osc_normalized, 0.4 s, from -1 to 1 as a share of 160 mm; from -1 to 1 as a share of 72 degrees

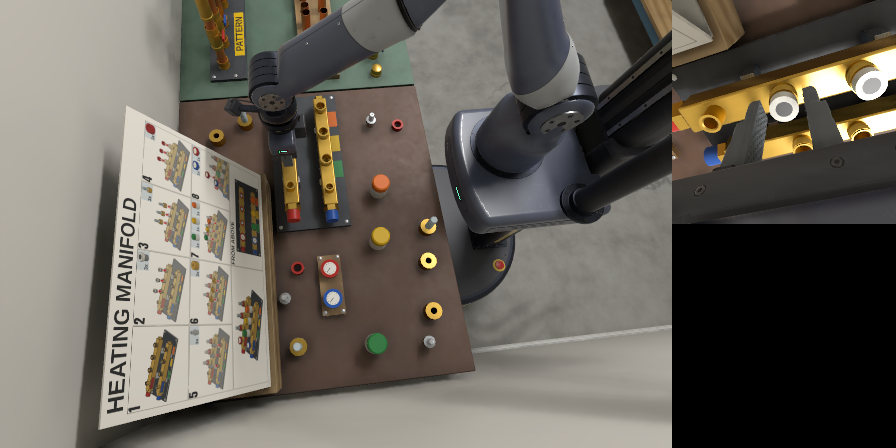R 544 -27 108, -1 -1 -100, -1 -100 1, 35. Base. Camera 507 369 801, -6 -31 -95, -99 12 3

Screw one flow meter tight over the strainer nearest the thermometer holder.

[0.010, 0.223, 0.199, 0.006, -0.007, 0.000, 0.37, 0.000, 0.000, 0.000]
